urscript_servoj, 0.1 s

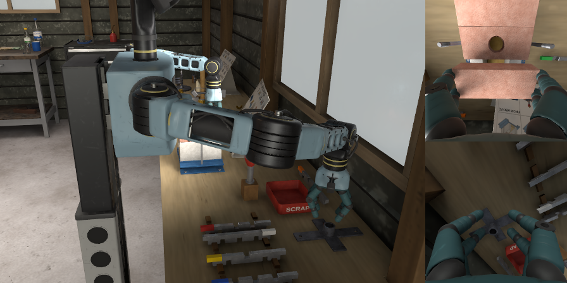R joints 88 45 -102 89 89 -77 -107, 512 -221 133, -1 0 -100, -88 48 1, 40, tips 19 -28 131, 19 28 131, -19 28 131, -19 -27 131. L joints 85 110 -92 128 87 -84 -71, 301 436 189, 0 0 -100, -1 100 0, 112, tips 19 70 127, 19 -72 127, -19 -72 127, -19 71 128. Torso joints 750. Base. Camera 84 -1019 677, 14 92 -37, 99 -14 0
servoj([1.5403, 0.7819, -1.7830, 1.5609, 1.5580, -1.3473, -1.8619]) # right
rq_move(164) # right
set_thumb([0.019, -0.028, 0.131]) # right
set_index([0.019, 0.028, 0.131]) # right
set_middle([-0.019, 0.028, 0.131]) # right
set_ring([-0.019, -0.027, 0.131]) # right
servoj([1.4867, 1.9203, -1.6015, 2.2397, 1.5210, -1.4690, -1.2384]) # left
rq_move(0) # left
set_thumb([0.019, 0.070, 0.127]) # left
set_index([0.019, -0.072, 0.127]) # left
set_middle([-0.019, -0.072, 0.127]) # left
set_ring([-0.019, 0.071, 0.128]) # left
set_torso([0.750])
set_base([0.000, 0.000, 0.0000])

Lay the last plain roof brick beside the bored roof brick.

servoj([1.4735, 0.5509, -1.7767, 1.3204, 1.5491, -1.2961, -2.2289]) # right
rq_move(163) # right
set_ring([-0.019, -0.028, 0.131]) # right
servoj([1.4889, 1.9230, -1.5980, 2.2419, 1.5246, -1.4734, -1.2394]) # left
set_thumb([0.019, 0.032, 0.134]) # left
set_index([0.019, -0.013, 0.131]) # left
set_middle([-0.019, -0.016, 0.132]) # left
set_ring([-0.019, 0.021, 0.133]) # left
set_base([0.000, 0.000, 0.0001])
